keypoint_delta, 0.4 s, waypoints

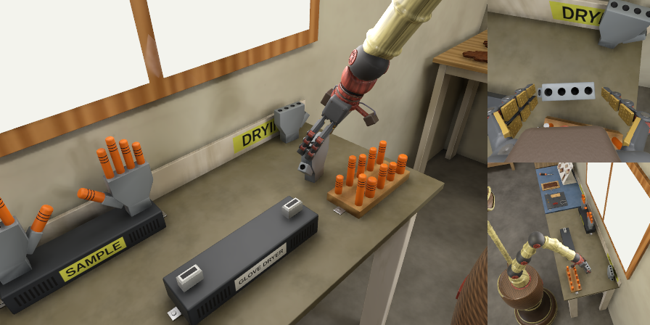R 164 535 829, -33 91 25, 60 0 80, 132. Base. Camera 651, -4 57 82, 100 8 0

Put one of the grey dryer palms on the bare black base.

R499505499499500501499500501 B500500500
